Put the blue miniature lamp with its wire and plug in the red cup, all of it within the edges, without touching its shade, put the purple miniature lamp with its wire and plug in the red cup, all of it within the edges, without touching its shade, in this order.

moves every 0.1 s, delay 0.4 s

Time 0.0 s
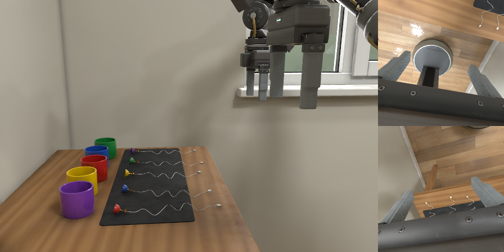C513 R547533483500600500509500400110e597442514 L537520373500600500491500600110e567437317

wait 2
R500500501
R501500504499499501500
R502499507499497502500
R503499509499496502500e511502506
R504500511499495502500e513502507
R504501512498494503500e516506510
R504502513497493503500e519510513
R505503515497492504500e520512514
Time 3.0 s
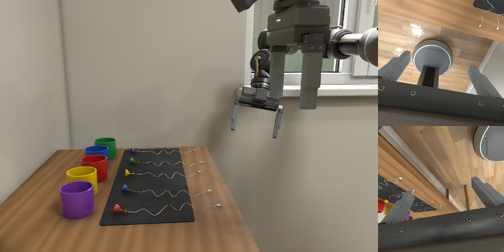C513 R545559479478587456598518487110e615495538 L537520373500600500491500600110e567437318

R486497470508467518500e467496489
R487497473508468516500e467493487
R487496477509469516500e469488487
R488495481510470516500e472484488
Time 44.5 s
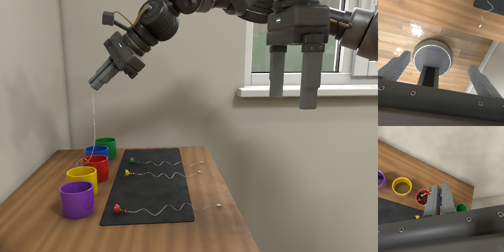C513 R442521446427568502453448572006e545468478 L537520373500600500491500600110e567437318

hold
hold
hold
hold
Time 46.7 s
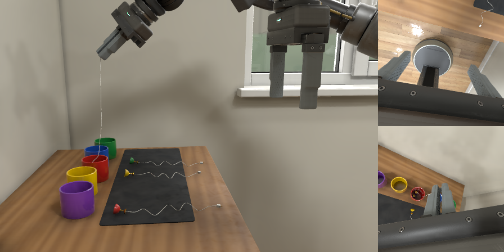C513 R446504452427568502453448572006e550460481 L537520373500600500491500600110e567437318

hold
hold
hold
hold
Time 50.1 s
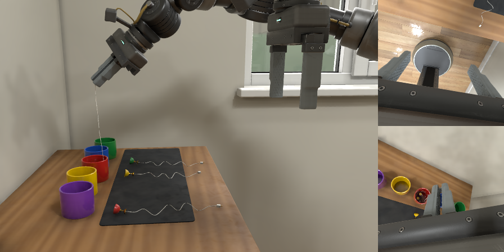C513 R443519448427568502453448572006e546468480 L537520373500600500491500600110e567437318

R498529500500500495500
R500525500
R500520501500500498500
R501511501
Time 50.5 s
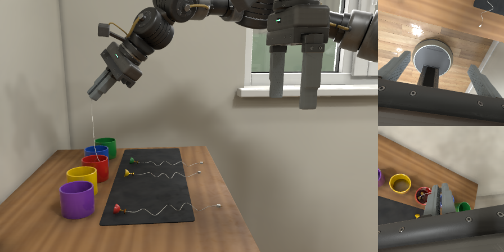C513 R441529448431572502451451572006e543472476 L537520373500600500491500600110e567437318

hold
hold
hold
R500500500
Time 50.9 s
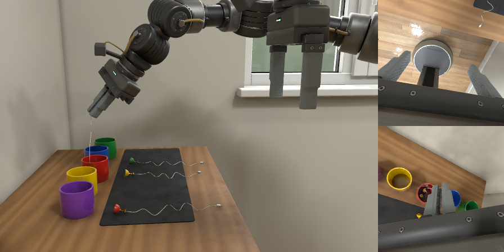C513 R440538448434575502449453572006e541477474 L537520373500600500491500600110e567437318

hold
hold
hold
hold
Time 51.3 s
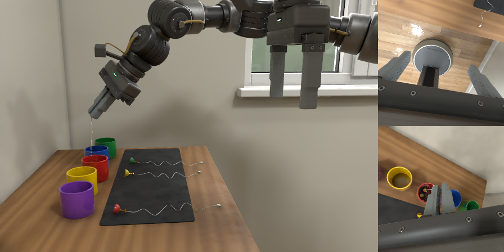C513 R440539448434575502448453572006e541478474 L537520373500600500491500600110e567437318

hold
hold
hold
R501508500499500498500
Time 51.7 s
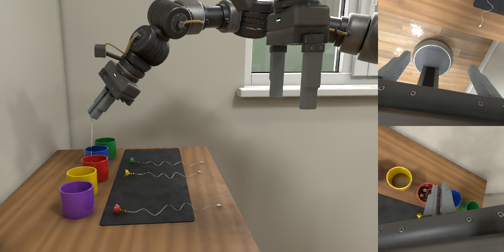C513 R440539448434575502448453572006e541478474 L537520373500600500491500600110e567437318

R502518501499500497500
R502527501500500495500
R502533501500500493500
R500535499500500491500
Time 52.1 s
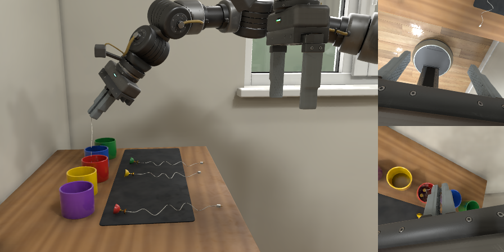C513 R440539448434575502448453572006e541478474 L537520373500600500491500600110e567437318

R497534499500500491500
R496535498500500491500
R496533498500500492500
R496530499500500494500
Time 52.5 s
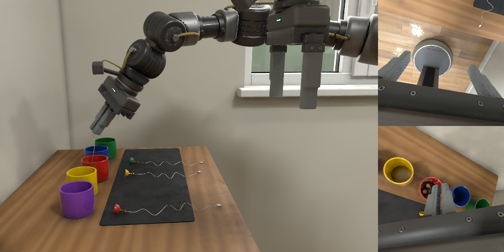C513 R441549448439580501445457572006e539483471 L537520373500600500491500600110e567437318

R497522499500500497500
R499512499
hold
hold
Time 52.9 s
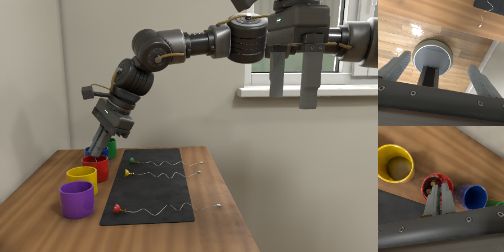C513 R439565448451587500440466572006e535493457 L537520373500600500491500600110e567437318

hold
R500499500500500499510
R500499500500500499507
hold
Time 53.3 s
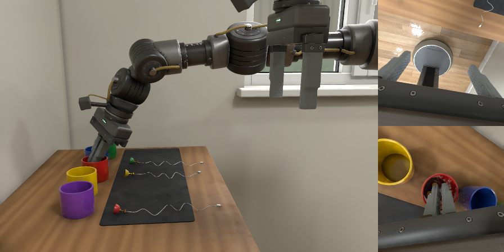C513 R439570447453588500439467572006e534499450 L537520373500600500491500600110e567437318

R500500501
R501499501
R505491500
R510480500500500500537
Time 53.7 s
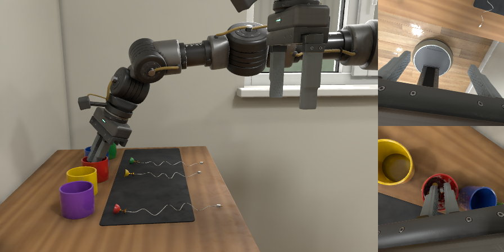C513 R439570447454589500439468572013e534499448 L537520373500600500491500600110e567437318

R518468500
R525461500500500500540
R530458500500500500540e514460541
R532460500500500500540e514465535
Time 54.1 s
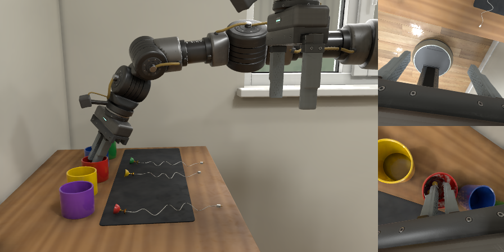C513 R440569447454589501439468572013e534497451 L537520373500600500491500600110e567437318

R529467500500500499540e514475528
R523476500500500499540e511482519
R513488500500500499526
hold
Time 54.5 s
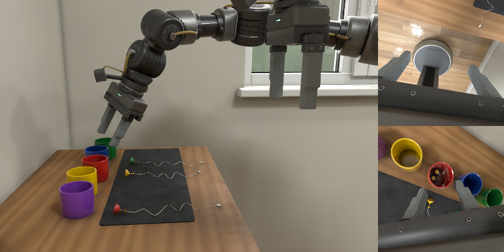C513 R449554447453588501439467572055e538483468 L537520373500600500491500600110e567437318

R501500500
hold
hold
hold
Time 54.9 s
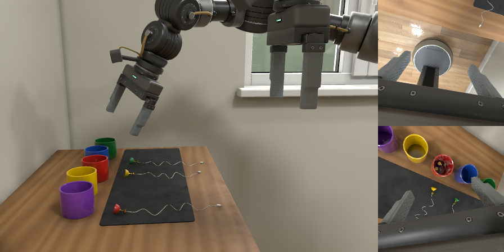C513 R458543447453588501439467572110e543475477 L538520373500600500491500600110e567437318

hold
hold
hold
hold
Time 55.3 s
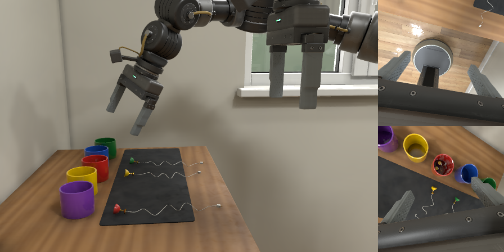C513 R458543447453588501439467572110e543475477 L537520373500600500491500600110e567437318

hold
hold
hold
hold
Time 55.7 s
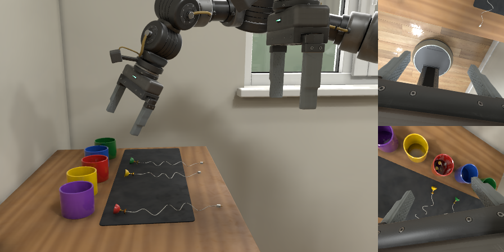C513 R458543447453588501439467572110e543475477 L537520373500600500491500600110e567437318

hold
hold
hold
hold
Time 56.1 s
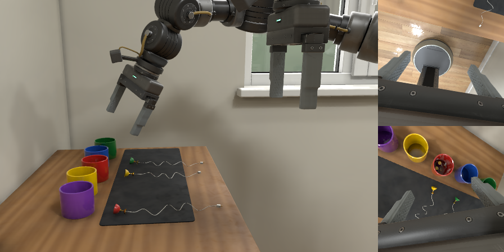C513 R458543447453588501439467572110e543475477 L537520373500600500491500600110e567437318

done
